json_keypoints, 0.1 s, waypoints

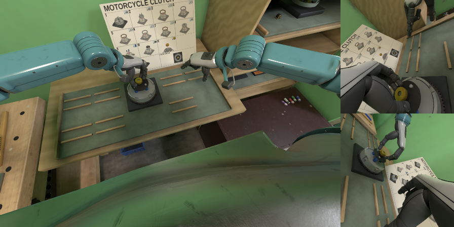R 470 -231 125, 32 0 -95, 67 70 23, 64, tips 15 -7 124, 15 100 125, 7 44 74. L 510 -2 115, 0 1 -100, -68 73 1, 35, tips 15 -22 124, 24 -71 125, 7 -72 125. Base. Camera 113 -19 530, 44 -14 -89, -29 -96 0
{"right": {"points": [431.7, -232.0, 239.1, 441.4, -260.8, 115.8, 497.7, -202.1, 134.8], "thumb": [14.8, -6.7, 124.3], "index": [14.6, 100.2, 125.4], "middle": [6.6, 43.5, 73.7]}, "left": {"points": [510.0, -2.5, 234.8, 491.0, 18.1, 115.0, 528.2, -21.8, 114.6], "thumb": [15.2, -21.8, 124.3], "index": [24.4, -71.1, 124.9], "middle": [6.6, -71.7, 125.0]}, "base": [0.0, 0.0, 0.000]}

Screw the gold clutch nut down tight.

{"right": {"points": [431.9, -231.1, 239.0, 440.8, -260.1, 115.6, 497.9, -201.8, 134.4], "thumb": [14.8, -6.6, 124.3], "index": [14.6, 100.3, 125.7], "middle": [6.7, 43.4, 72.9]}, "left": {"points": [509.5, -2.9, 235.2, 482.8, -1.6, 115.1, 537.2, -3.5, 115.3], "thumb": [15.0, -21.9, 124.3], "index": [24.3, -71.1, 124.9], "middle": [6.6, -71.5, 124.9]}, "base": [0.0, -0.3, 0.000]}
